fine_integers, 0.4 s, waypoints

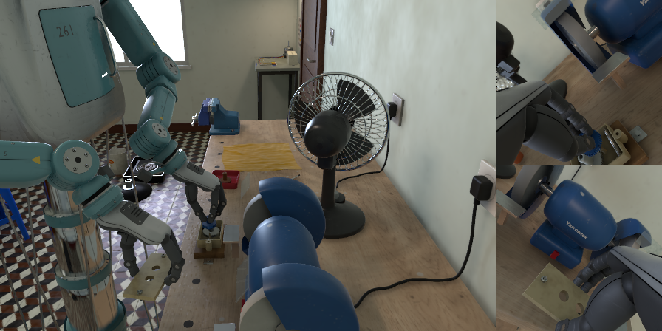R 355 -297 136, 0 0 -100, 100 -5 0, 49, tips 14 13 124, 21 76 126, 5 77 125. L 377 -32 88, 8 -2 -100, -98 -15 -8, 2, tips 16 -37 124, 21 -52 126, 4 -56 125. Base. Camera 616 -815 577, -16 90 -41, 99 17 -2
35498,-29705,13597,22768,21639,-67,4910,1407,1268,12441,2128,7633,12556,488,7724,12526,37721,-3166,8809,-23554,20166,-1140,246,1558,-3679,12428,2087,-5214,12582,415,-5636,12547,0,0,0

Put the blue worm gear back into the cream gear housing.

35500,-29730,13635,22768,21639,-62,3451,1640,3176,12233,2146,6521,12378,425,7043,12419,37738,-3129,6963,-23547,20136,-1226,0,1721,-4844,12048,2016,-4461,12303,415,-5036,12247,1,12,1
